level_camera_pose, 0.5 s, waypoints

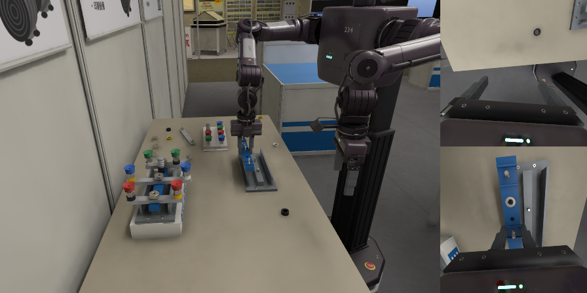R 86 514 1021, 0 100 0, 100 0 5, 30. L 312 419 668, 0 100 0, 13 0 99, 110. Base. Camera 609, -1 44 90, 100 2 0
R521629505500600500600500505030 L578605417500600500513500599110 B500500500

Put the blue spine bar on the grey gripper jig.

R528631506500600500600500505000
